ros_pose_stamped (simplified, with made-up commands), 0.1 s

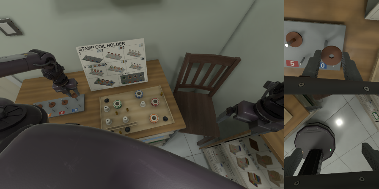R 372 -241 293, 0 0 -100, 0 -100 0, 110. L 325 570 91, 0 0 -100, 57 -82 0, 38. Base. Head 22 58. Camera 118 28 725, 49 20 -85, 38 -93 0
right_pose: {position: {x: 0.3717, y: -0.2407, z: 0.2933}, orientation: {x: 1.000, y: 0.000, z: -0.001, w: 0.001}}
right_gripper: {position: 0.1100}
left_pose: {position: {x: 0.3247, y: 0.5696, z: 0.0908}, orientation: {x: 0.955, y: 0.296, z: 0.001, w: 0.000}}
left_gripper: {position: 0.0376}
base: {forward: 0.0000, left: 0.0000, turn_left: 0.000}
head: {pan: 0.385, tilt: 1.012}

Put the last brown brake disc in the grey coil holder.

right_pose: {position: {x: 0.3717, y: -0.2412, z: 0.2932}, orientation: {x: 1.000, y: -0.001, z: -0.001, w: 0.000}}
left_pose: {position: {x: 0.3214, y: 0.5841, z: 0.0776}, orientation: {x: 0.953, y: 0.302, z: -0.001, w: 0.001}}
left_gripper: {position: 0.0277}
